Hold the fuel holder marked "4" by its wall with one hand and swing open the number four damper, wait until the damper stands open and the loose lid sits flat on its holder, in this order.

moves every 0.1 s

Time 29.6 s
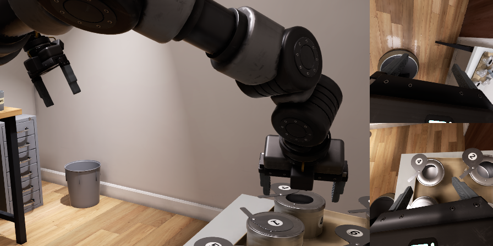C513 R548571412517578561596500473099e479487350 L420548516540591494576463447110e344446538

R498459497
R499464499
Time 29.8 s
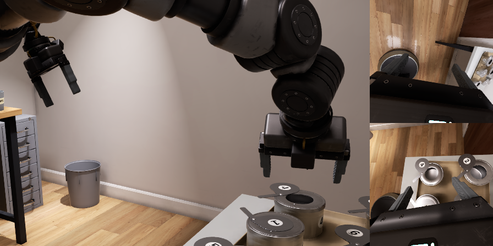C513 R548560411517578561596500473099e476483349 L420548516540591494576463447110e344446537

R500475499
R500487499
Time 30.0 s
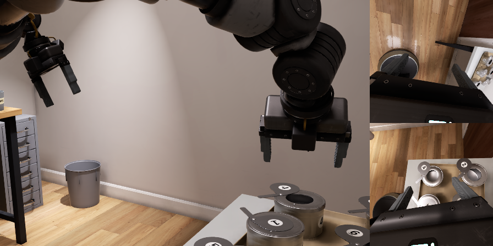C513 R548555411517578561596500473099e475481349 L420548516540591493576463447110e344446538

hold
hold
